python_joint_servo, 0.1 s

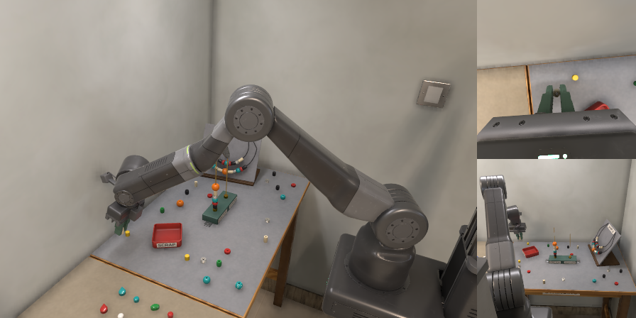R joints -20 64 56 -9 43 25, 773 162 69, 32 0 -95, 0 -100 0, 12. Torso joints 443. Base. Camera 162 775 748, 33 -82 -47, -91 -40 5
arm.servo_j([-0.343, 1.118, 0.973, -0.154, 0.750, 0.436])
arm.gripper.move(0.012)
torso.move(0.443)
base.move(0.000, 0.000, 0.000)

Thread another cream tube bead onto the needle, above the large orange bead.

arm.servo_j([-0.301, 1.011, 1.084, -0.127, 0.747, 0.379])
arm.gripper.move(0.009)
